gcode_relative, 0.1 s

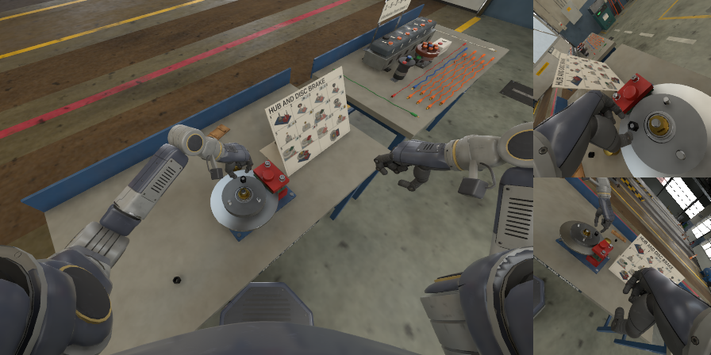R 382 -309 313, 0 0 -100, 70 71 0, 16, tips 17 25 107, 17 69 108, 6 43 74, -10 40 66, -21 39 60. L 498 87 168, 0 0 -100, -50 87 0, 16, tips 15 -25 124, 15 -69 125, 6 -43 74, -10 -40 66, -22 -39 59. Base. Head 0 57. Camera 103 -1 756, 54 0 -84, 0 -100 0

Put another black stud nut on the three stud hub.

T1 G91 G1 X0.0 Y0.0 Z0.0 A0.0 B0.0 C0.0 S16.4
T2 G91 G1 X0.0 Y0.0 Z0.0 A0.0 B0.0 C0.0 S15.8
